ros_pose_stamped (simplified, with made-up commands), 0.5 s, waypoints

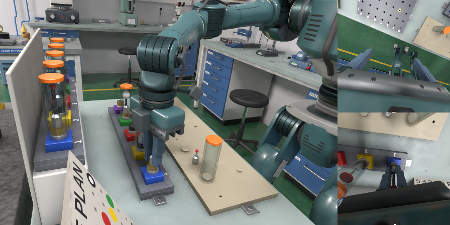R 596 -45 923, -1 1 -100, -19 98 1, 14. L 370 251 1159, 0 0 -100, 0 -100 0, 110. Base. Camera 794 304 1213, -49 -76 -42, -86 51 8
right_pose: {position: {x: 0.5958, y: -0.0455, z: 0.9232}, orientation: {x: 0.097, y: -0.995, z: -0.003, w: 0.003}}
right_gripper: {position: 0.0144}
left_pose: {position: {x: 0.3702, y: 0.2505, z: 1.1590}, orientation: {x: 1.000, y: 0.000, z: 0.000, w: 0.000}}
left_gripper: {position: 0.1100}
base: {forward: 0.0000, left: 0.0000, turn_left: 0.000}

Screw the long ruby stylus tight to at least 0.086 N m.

right_pose: {position: {x: 0.5956, y: -0.0454, z: 0.9221}, orientation: {x: -0.432, y: -0.902, z: 0.000, w: 0.000}}
right_gripper: {position: 0.0087}
left_pose: {position: {x: 0.3705, y: 0.2505, z: 1.1589}, orientation: {x: 1.000, y: 0.000, z: 0.000, w: 0.000}}
